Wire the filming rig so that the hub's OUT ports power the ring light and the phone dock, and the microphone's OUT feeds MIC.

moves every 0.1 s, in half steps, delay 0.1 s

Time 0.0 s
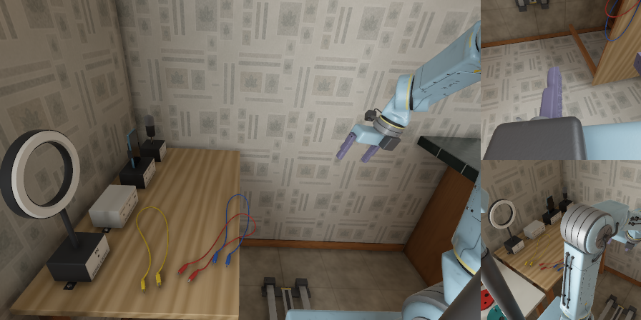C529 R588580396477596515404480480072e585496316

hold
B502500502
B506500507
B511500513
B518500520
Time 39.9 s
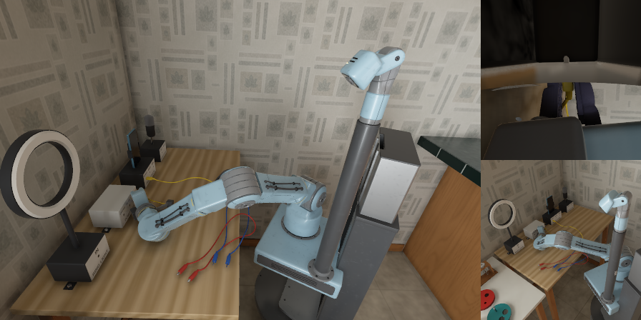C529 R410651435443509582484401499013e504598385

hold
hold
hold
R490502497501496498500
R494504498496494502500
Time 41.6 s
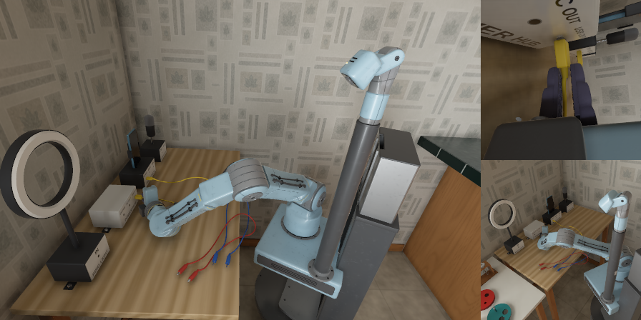C529 R416651436438513577498401515010e509592385

R500506500
R494506501
R487506500
R480506499
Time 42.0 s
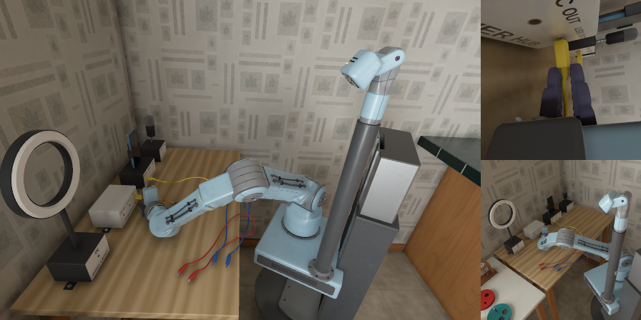C529 R416651436438512578498401515010e509592385

R474506500
R469506500
R466506500
R467506499499496502500
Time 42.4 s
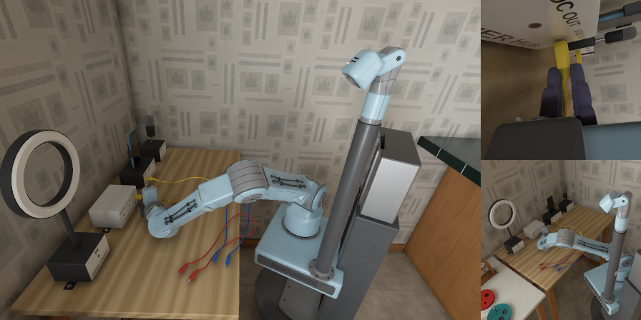C529 R415651436439512579499401514010e508593385

R469506500
hold
hold
R480508499499496502500
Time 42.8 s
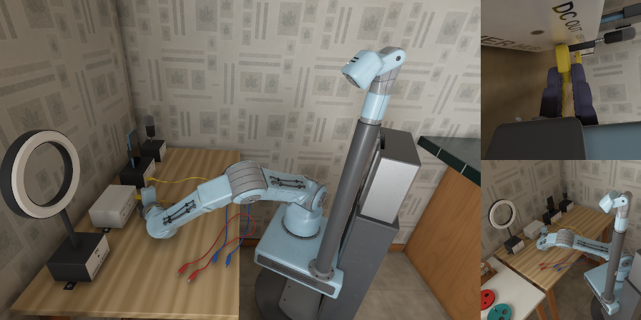C529 R414651436440511579499401513011e508594385

R488508498
R491510498498498499500
R494510498498498499512
hold
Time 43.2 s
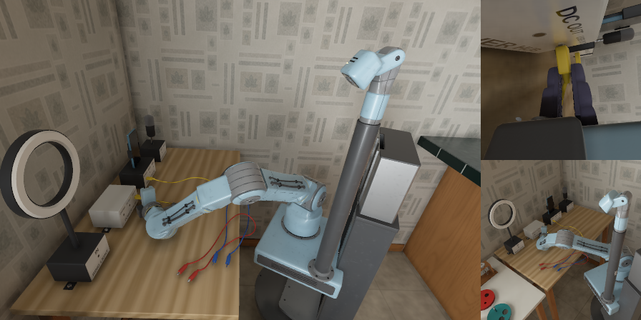C529 R414651436440510579498401512011e507594384

hold
hold
hold
hold
R502508494493500505500
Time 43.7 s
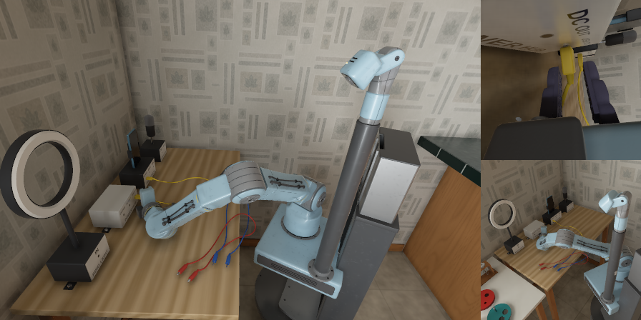C529 R414652435439513579496401513023e507593385

R507512485488500505500
R525512464
R541506448492502506497
R543490458482506506500
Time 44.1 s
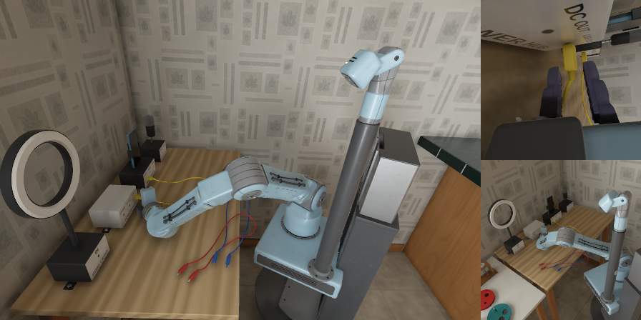C529 R416653433438517577495402518023e509591385

R532472483468510504500
R522460502462510502500
R516462508462508499500
R512468507463506498500
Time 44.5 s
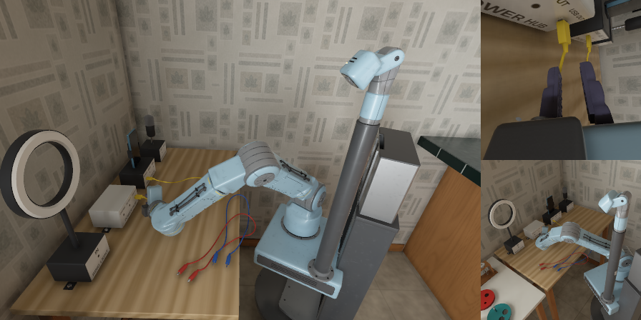C529 R423648428442532575497407537020e516579390

R509470508461506496500
R506476508461504496500
R505478507461504496500
R503482505463504495500
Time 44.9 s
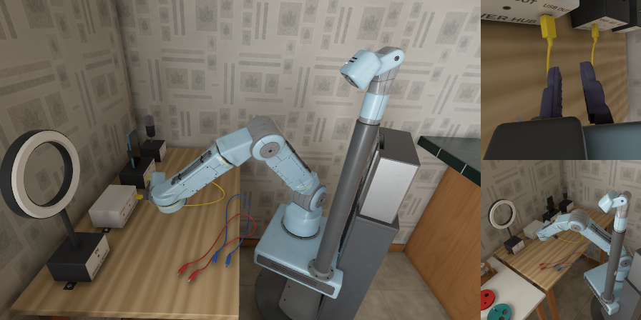C529 R425641429446553565497422562020e520567404

R501486506463504495500
R496490507461504496500
R495494506461504496500
R492498506463504495500
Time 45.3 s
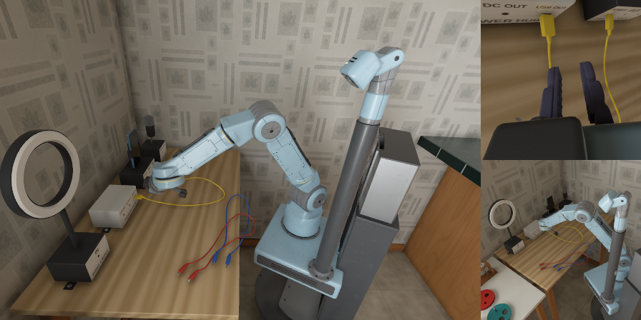C529 R425638431450571549498443582020e521560417

R491500505463502495500
R486504504461502496500
R485508506461502496500
R483512504463502495500
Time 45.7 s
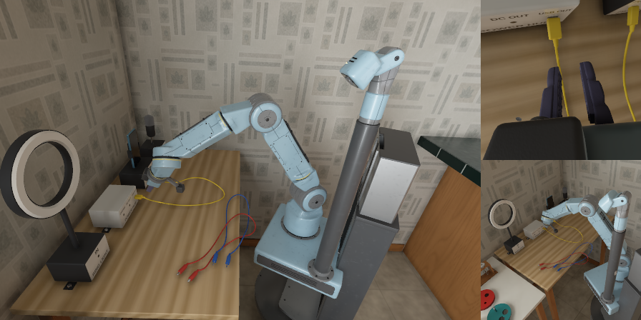C529 R423638432453584527499468595020e520558429

R482514503463502495500
R483514502470502496500
R486510504478500498500
R493506502488500498500
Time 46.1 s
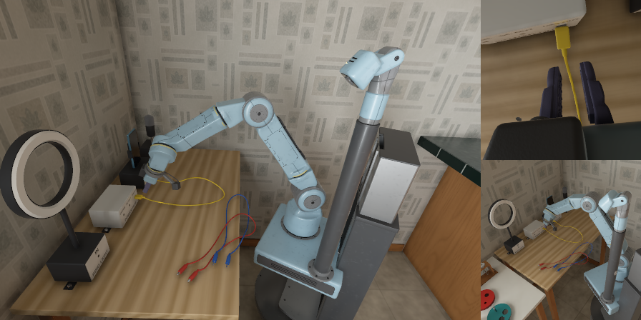C529 R419641432457590505500494600020e515560441

hold
hold
hold
hold
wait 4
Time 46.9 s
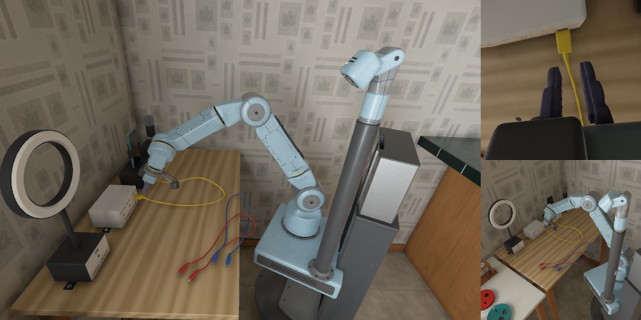C529 R419642433457590500500500600020e514561443

R503520500
R504538501
R498542499498500499500
R494532501
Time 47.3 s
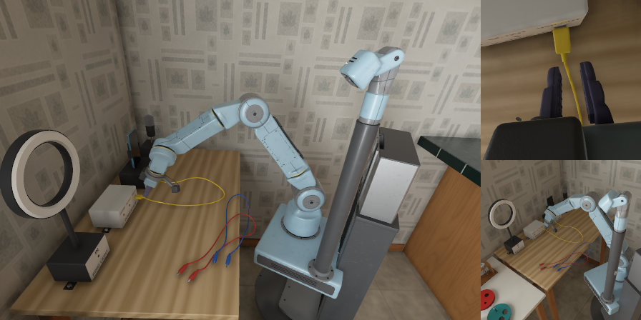C529 R419647433457590500500500600020e513562443

R491522505
R495514509
R498508506
hold
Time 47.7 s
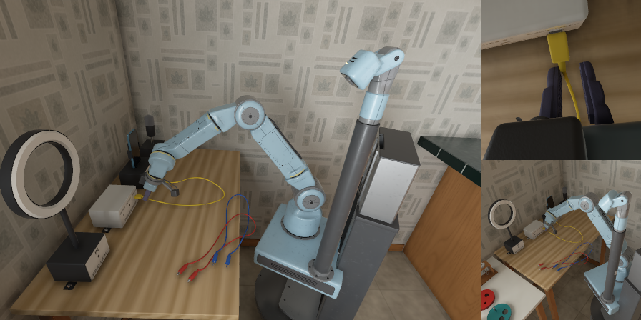C529 R418652434458591500500500600020e510564444

hold
R499500502500500500480
hold
hold
hold
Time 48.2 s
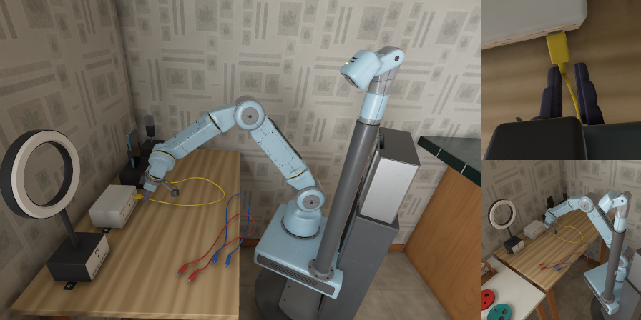C529 R418652434458591500500500600009e510564444

hold
hold
R497498500
R490498500
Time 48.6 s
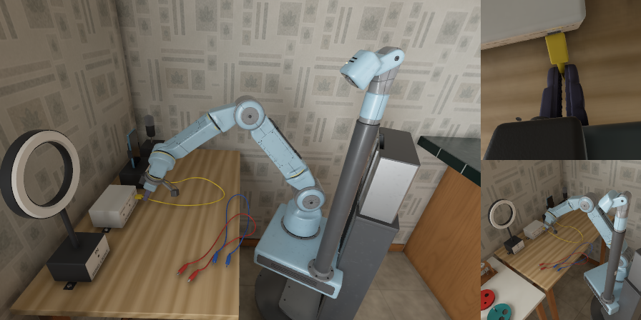C529 R418652434458591500500500600005e510564444

R483500499
R477500499500500503500
R474500500
R470500501
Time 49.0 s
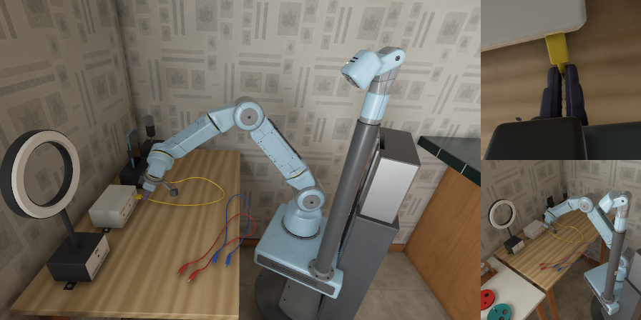C529 R417652434459591500501500600005e509565444

R469500500
hold
R473498501
hold
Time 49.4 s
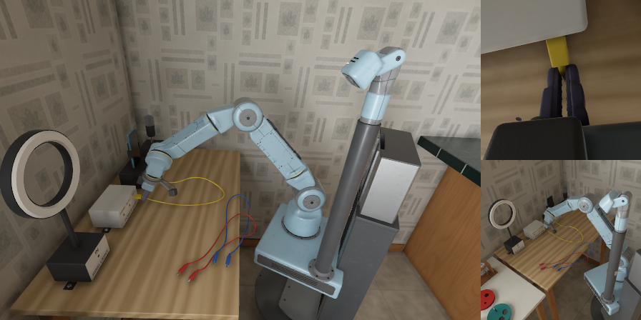C529 R416652434460592500501500600005e508566444

hold
R484498500
R494498501
R500498500
R504498501
hold
